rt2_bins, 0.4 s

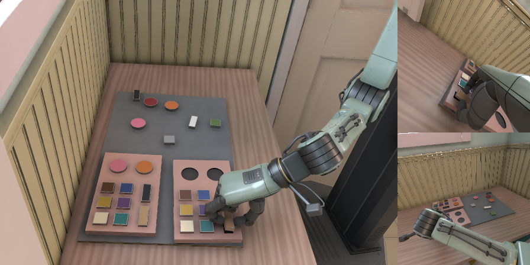R 561 268 26, 16 -1 -99, 97 -18 16, 8, tips 23 36 129, 24 73 131, 8 52 81, -14 49 72. Camera 782 713 706, -21 -73 -65, -97 20 9

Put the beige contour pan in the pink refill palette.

0 128 128 128 128 128 128 223 128 124 128 127 132 128 128 128 128 128 128 128
